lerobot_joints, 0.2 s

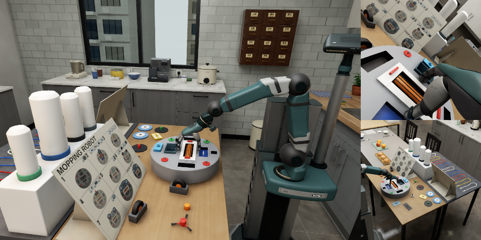R joints 87 2 116 25 -2, 100 -494 955, -2 -1 -100, 8 -100 1, 82, tips 15 -2 124, 24 95 126, 7 95 125. Torso joints 473. Base. Camera 1080 -366 1495, -91 -16 -37, -18 98 2
{"j1.pos": 86.9, "j2.pos": 2.0, "j3.pos": 115.8, "j4.pos": 24.6, "j5.pos": -1.9, "grip.pos": 85, "thumb_x.pos": 14.9, "thumb_y.pos": -1.9, "thumb_z.pos": 124.3, "index_x.pos": 23.7, "index_y.pos": 94.9, "index_z.pos": 125.6, "middle_x.pos": 6.6, "middle_y.pos": 95.2, "middle_z.pos": 125.4, "t1.pos": 473.4, "forward.pos": 0.0, "left.pos": 0.0, "turn_left.pos": 0.0}

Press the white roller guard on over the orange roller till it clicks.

{"j1.pos": 87.1, "j2.pos": 1.3, "j3.pos": 115.3, "j4.pos": 25.5, "j5.pos": -0.1, "grip.pos": 85, "thumb_x.pos": 15.1, "thumb_y.pos": -2.0, "thumb_z.pos": 124.3, "index_x.pos": 23.7, "index_y.pos": 95.0, "index_z.pos": 125.6, "middle_x.pos": 6.5, "middle_y.pos": 94.7, "middle_z.pos": 125.4, "t1.pos": 473.3, "forward.pos": 0.0, "left.pos": 0.0, "turn_left.pos": 0.0}
